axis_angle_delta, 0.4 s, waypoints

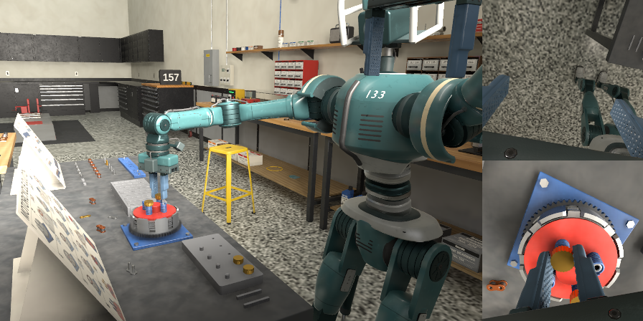R 558 -321 993, 1 0 -100, -62 78 0, 23. L 435 408 1360, 0 0 -100, 0 -100 0, 110. Base. Camera 836 738 1355, -45 -86 -23, -89 46 1

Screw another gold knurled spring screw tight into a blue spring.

right gripper: 3.8
left position: 0.0 0.0 0.0
base: 0.0 0.0 0.0
